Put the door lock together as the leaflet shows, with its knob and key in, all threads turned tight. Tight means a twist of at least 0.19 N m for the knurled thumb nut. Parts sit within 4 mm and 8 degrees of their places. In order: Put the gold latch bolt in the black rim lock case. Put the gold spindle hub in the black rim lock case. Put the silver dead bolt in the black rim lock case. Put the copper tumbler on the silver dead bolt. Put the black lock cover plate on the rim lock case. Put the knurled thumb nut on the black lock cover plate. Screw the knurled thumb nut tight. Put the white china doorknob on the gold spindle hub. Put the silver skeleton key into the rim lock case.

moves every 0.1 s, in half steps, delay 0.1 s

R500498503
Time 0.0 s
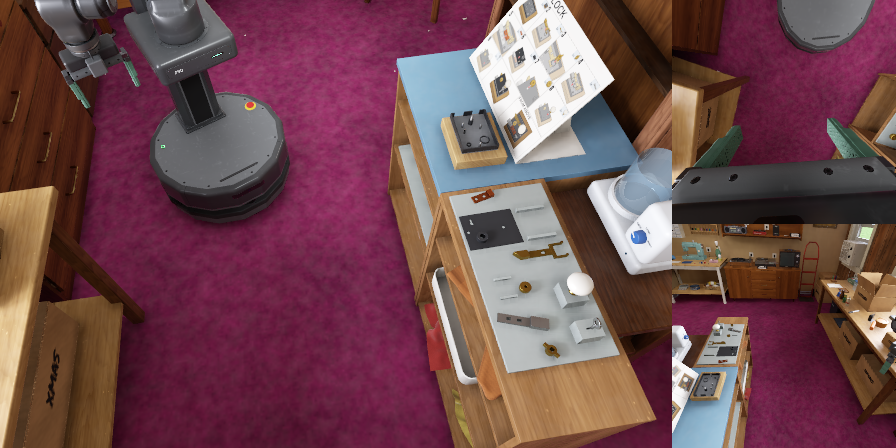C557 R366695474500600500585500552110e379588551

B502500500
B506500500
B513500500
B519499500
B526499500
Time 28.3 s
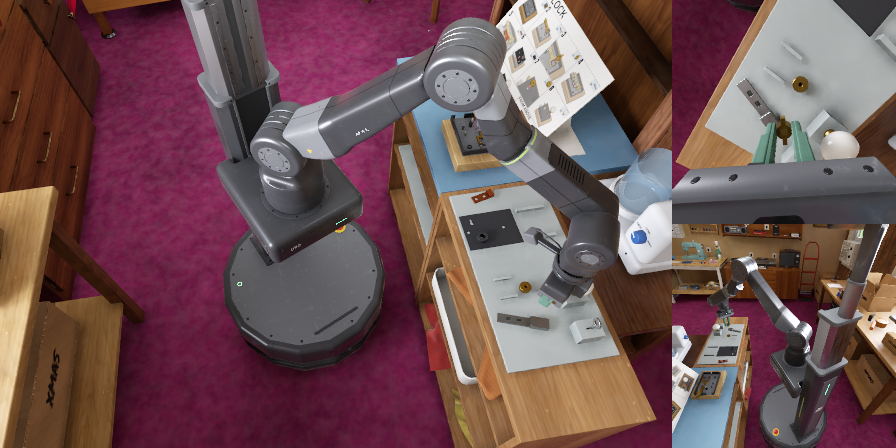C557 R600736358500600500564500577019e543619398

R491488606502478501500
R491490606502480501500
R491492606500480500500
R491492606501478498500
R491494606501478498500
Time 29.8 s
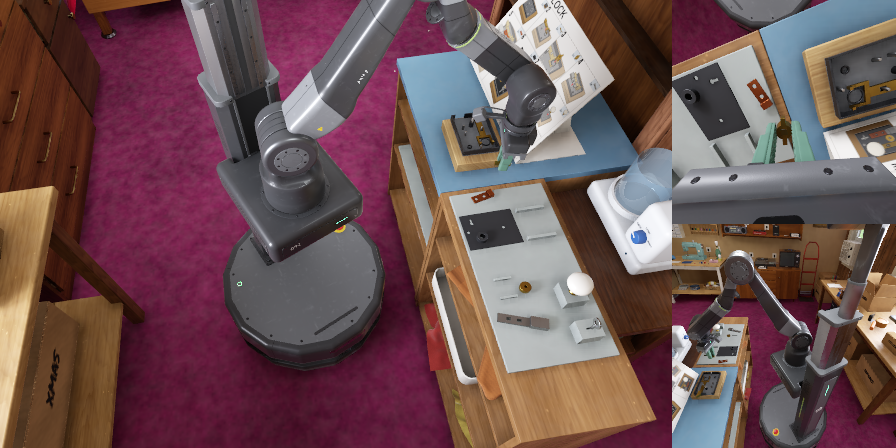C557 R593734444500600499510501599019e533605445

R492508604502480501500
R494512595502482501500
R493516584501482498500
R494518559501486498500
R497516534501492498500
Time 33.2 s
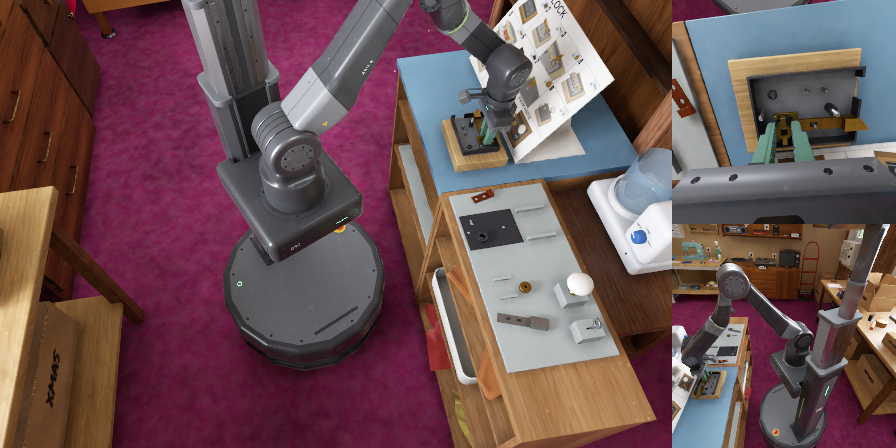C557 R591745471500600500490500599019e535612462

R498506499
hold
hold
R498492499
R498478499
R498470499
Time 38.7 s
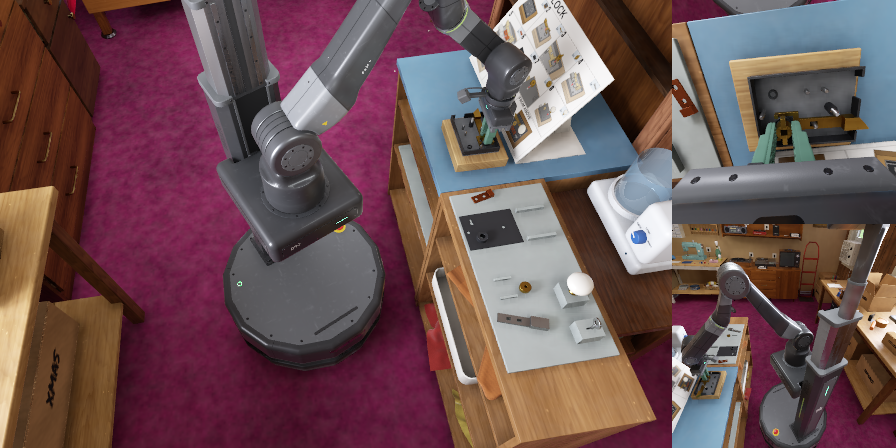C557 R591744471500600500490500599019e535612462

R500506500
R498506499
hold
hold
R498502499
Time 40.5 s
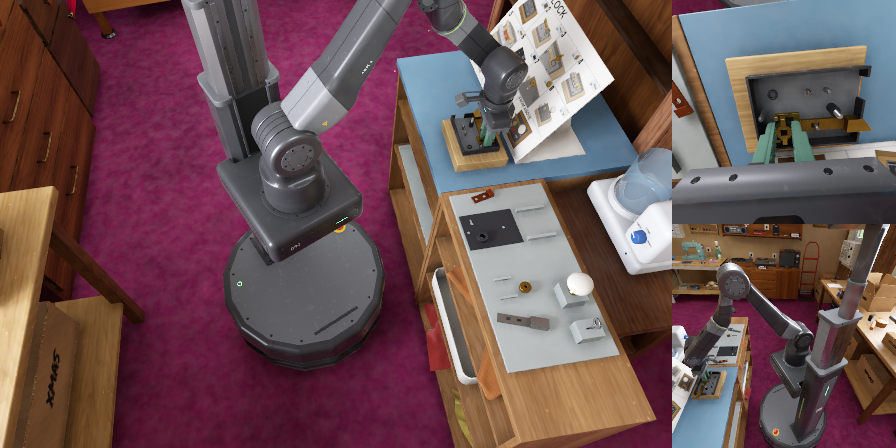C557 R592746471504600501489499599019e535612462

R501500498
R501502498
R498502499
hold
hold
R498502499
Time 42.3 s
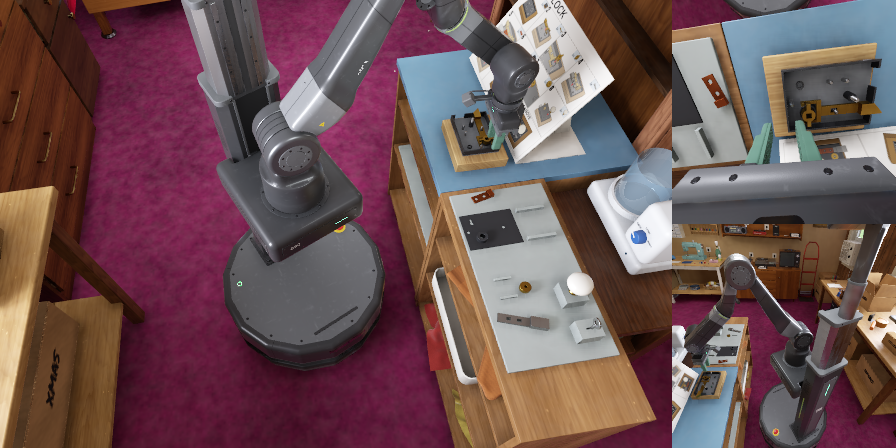C557 R593735458504600501493499600029e531606453

R506494392499506502500
R506494392499506502500
R508496393500508500500
R507498395500508500500
R505500393499508502500
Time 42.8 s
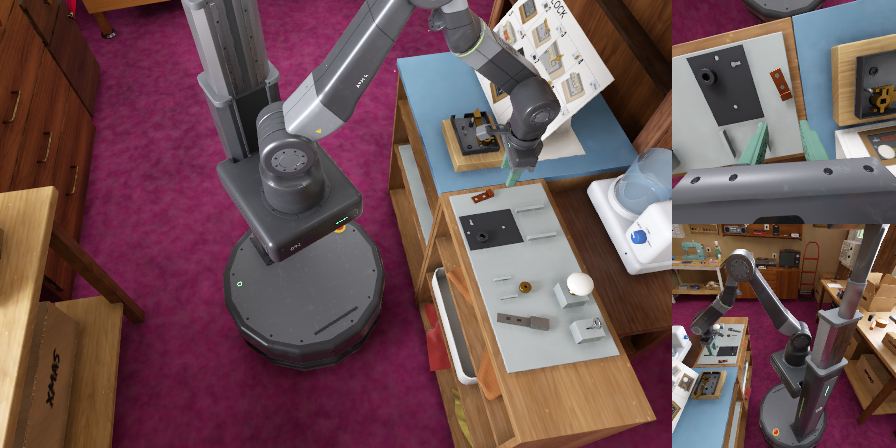C557 R595734429503600501499499600040e533605438

R508500393499508502500
R508502393499508502500
R508502393499508502500
R505504393499508502500
R505506393498508499500
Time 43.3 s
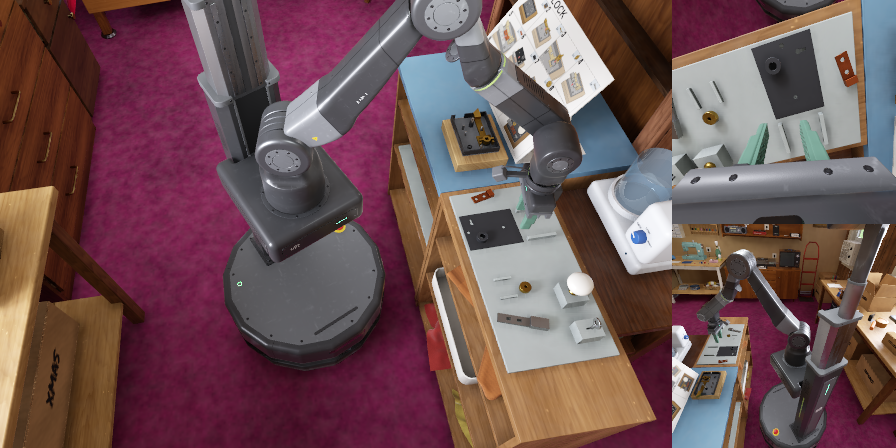C557 R598734400501600501507499600040e538608423

R507508395498508499500
R507508395500508500500
R507512395499508502500
R507516395499508502500
R505518399499506502500
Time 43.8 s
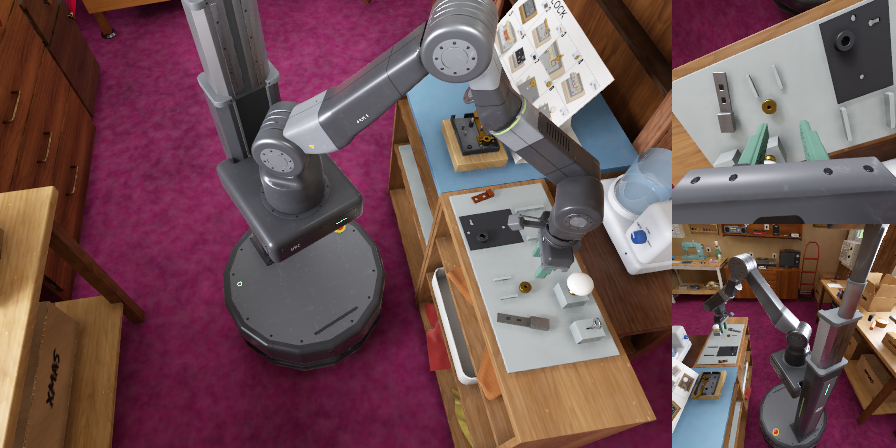C557 R600737371501600501514499599040e542615406

R505524406498506499500
R504528419498506499500
R502528446500506500500
R499524473
R498514490
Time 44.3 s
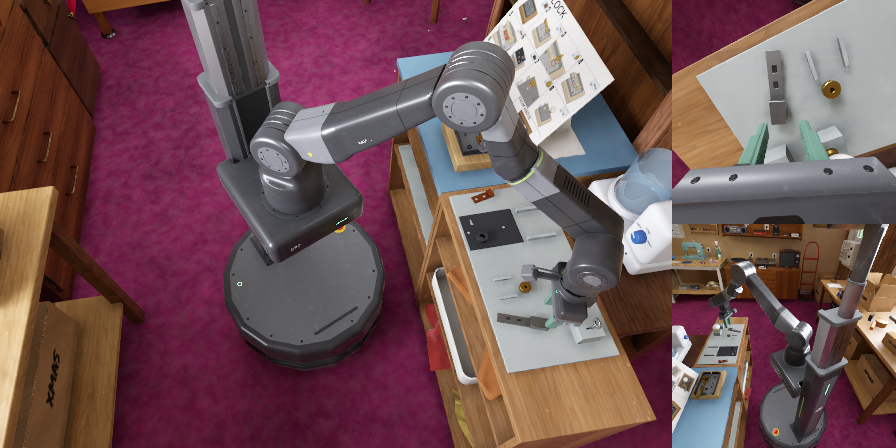C557 R602744348500600501520499598040e546626393

hold
hold
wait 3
R499496502
R497496503
R497496503
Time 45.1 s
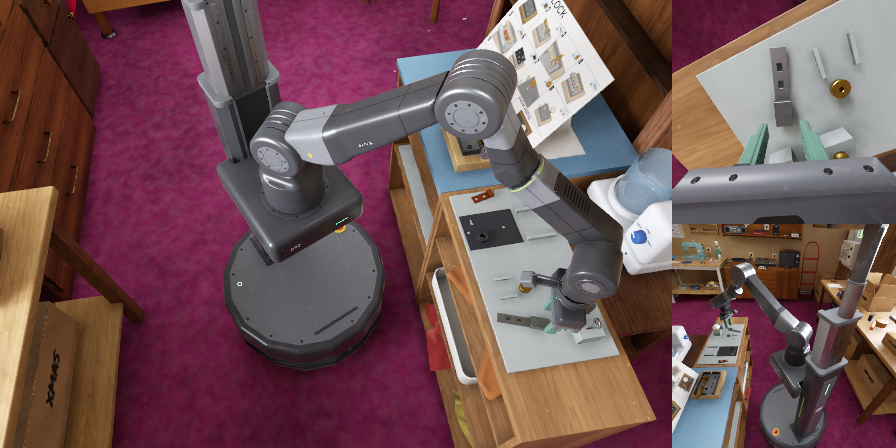C557 R602746347500600500521500598040e547628392

hold
hold
R498504499
R498510499
R498518499499502502500
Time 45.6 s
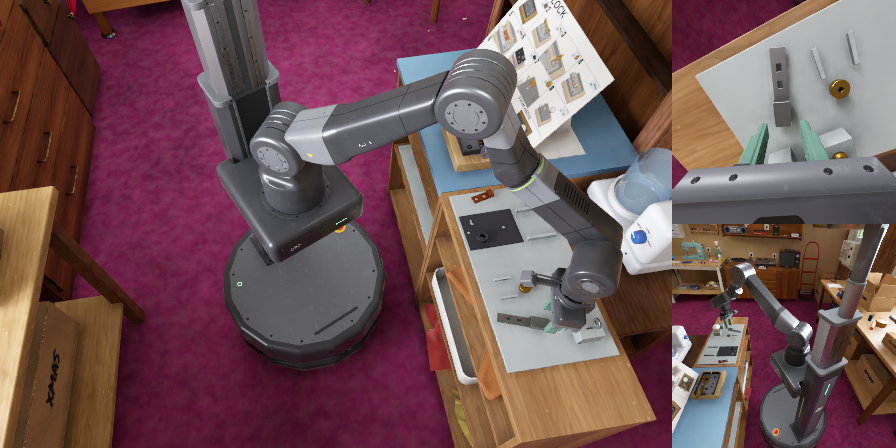C557 R602747347500600500520500598040e547628392

R498522499
R497524500
R497522500
R497516500
R499510502
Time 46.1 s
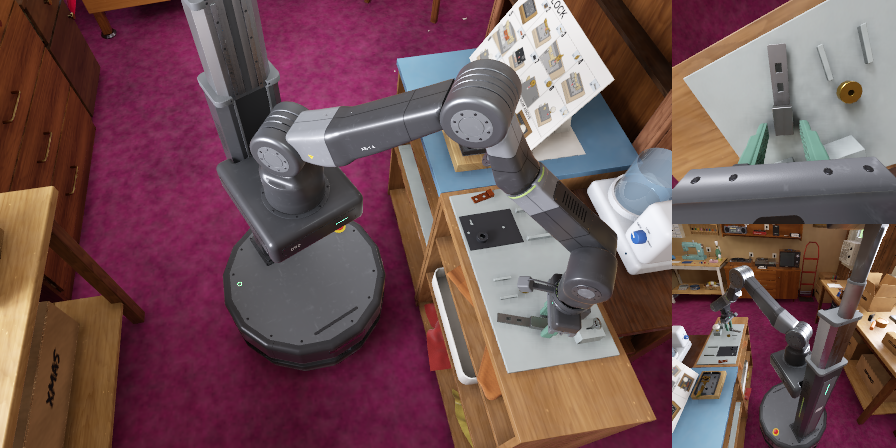C557 R602753347499600500521500598040e549631391

R499504502
hold
R497498500498500499460
hold
hold
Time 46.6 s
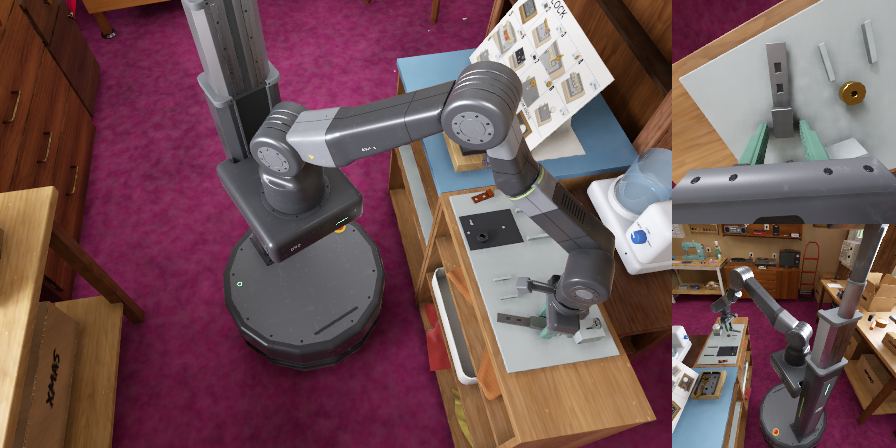C557 R602754347500600499521501598040e550632391

hold
hold
hold
hold
hold
hold
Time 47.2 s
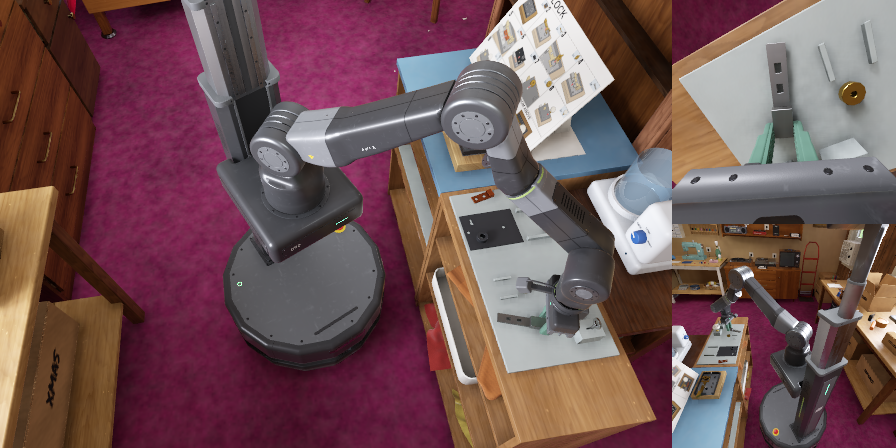C557 R602754347500600499521501598023e550632391

R497484500
R497470500
R499462502
R500464500
R500476500
hold
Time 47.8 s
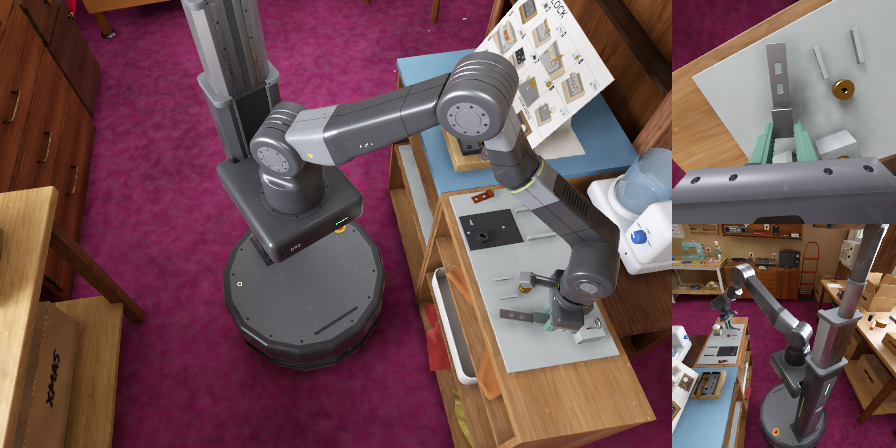C557 R602748347500600499521501598023e548628392

R497496500
hold
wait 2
R496482510500494500500
R495466524500486500500
R490456552500476500500
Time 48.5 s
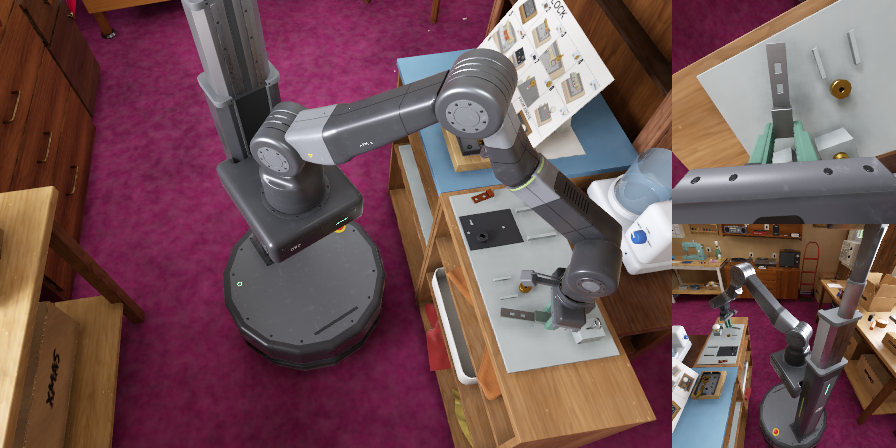C557 R602745348500600499520501598023e547627392

R484458579502470501500
R483464596502466501500
R483472602500464500500
R482476603500462500500
R481480605502462501500
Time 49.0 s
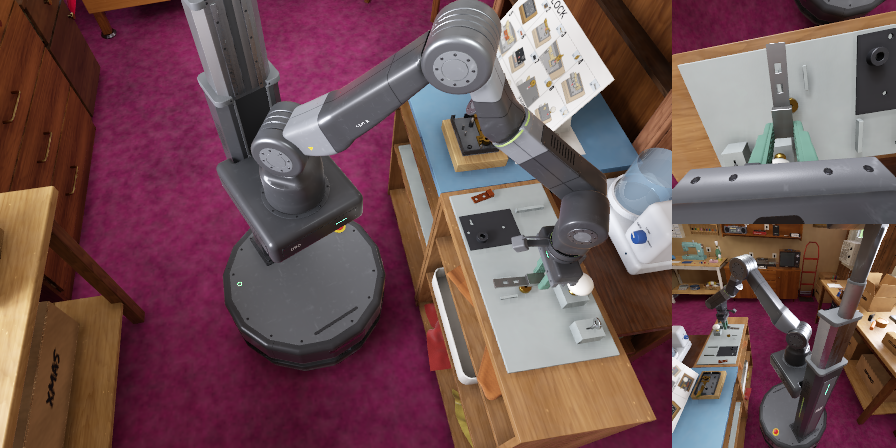C557 R599736368500600499492501600023e541615405

R481484605502462501500
R482486606502464501500
R479488606501464498500
R481490605501464498500
R481490605502464501500
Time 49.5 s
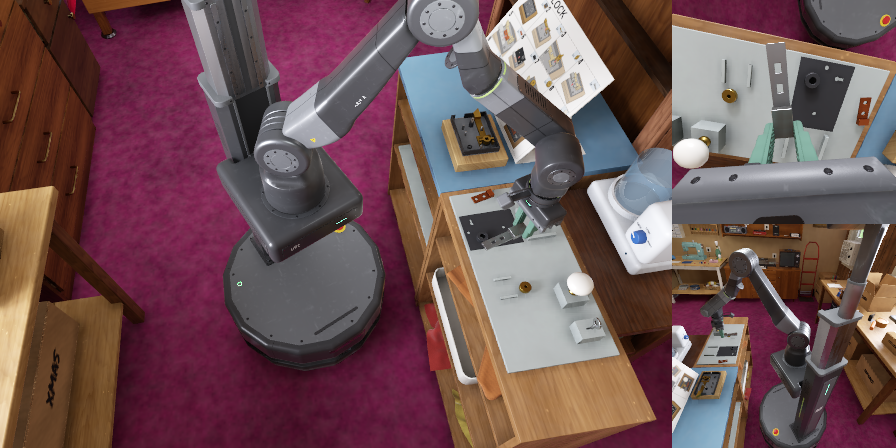C557 R594732397500600500458501591023e535606421

R482492606502462501500
R482494606500462500500
R481496605500464500500
R481498605502464501500
R482498606502464501500
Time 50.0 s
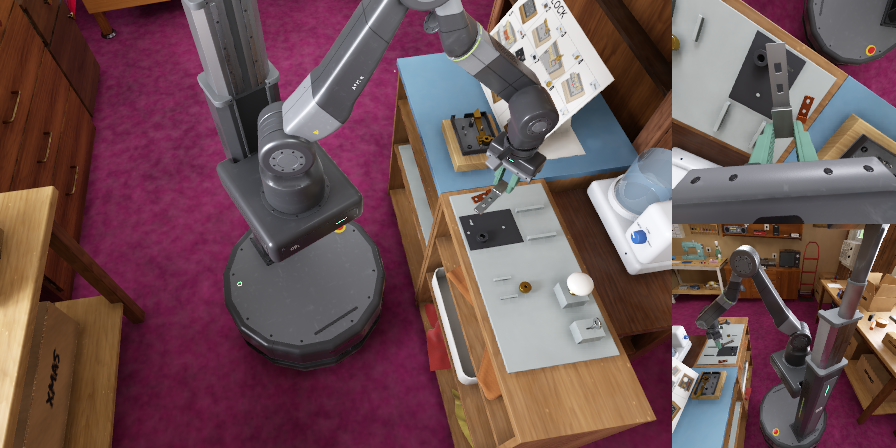C557 R589731426500600499429500571023e530602436

R482498606500464500500
R481500605501462498500
R481502605503462500500
R482504603502464501500
R483506605502464501500
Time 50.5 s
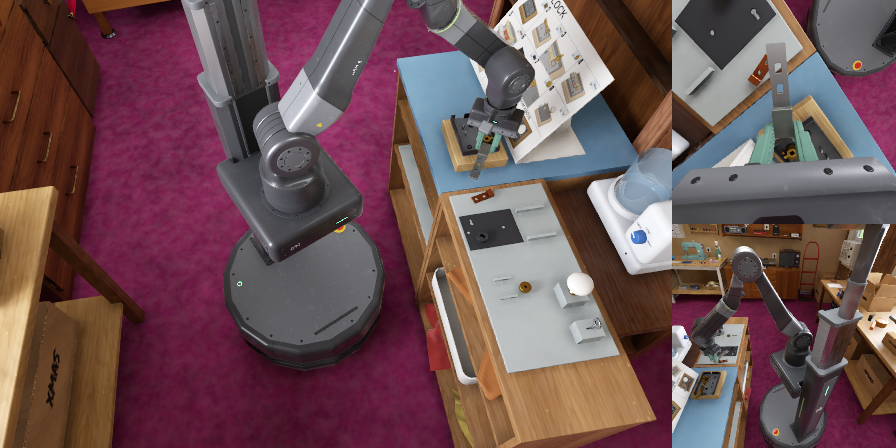C557 R584731455500600500409500542023e525601451

R483508605500464500500
R482512603500464500500
R482516601502464501500
R484520595502466501500
R487524582501470498500
